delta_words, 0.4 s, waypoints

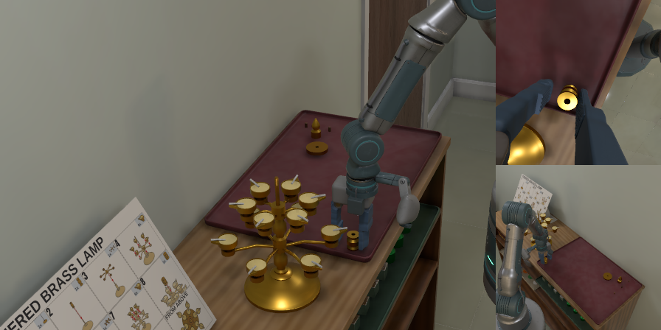R 178 1085 1465, -1 100 0, 91 1 -42, 43. Base. Camera 1961, -3 51 86, 100 6 0

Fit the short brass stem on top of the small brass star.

R left 2 down 4 away 1 tipaway 0 B500500500
